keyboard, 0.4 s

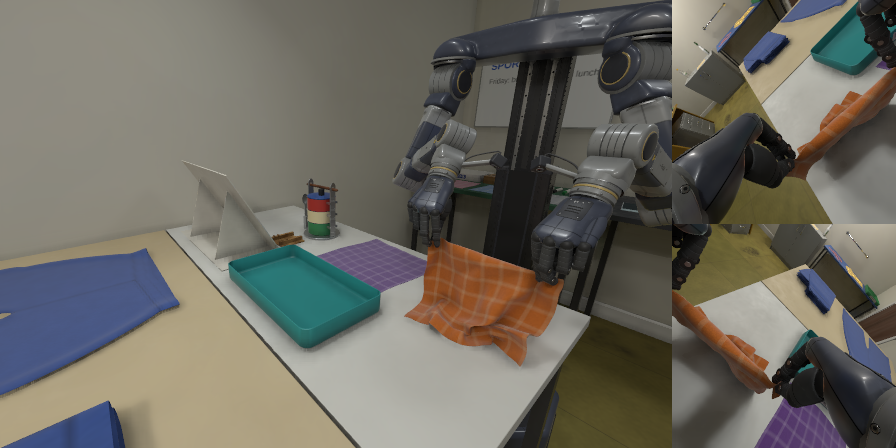R 213 248 630, 3 100 4, -65 5 -76, 0, tips 12 37 124, 23 45 124, 7 49 126, -10 43 56, -22 42 51. L 352 247 463, 4 100 3, 87 -5 49, 0, tips 16 -36 123, 23 -45 124, 5 -42 123, -10 -43 56, -22 -42 51. Base. Camera 399, 0 32 95, 100 0 0

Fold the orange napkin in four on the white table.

R> d36 f40 w32 i3 l2 L> d36 f41 w33 i2 l3
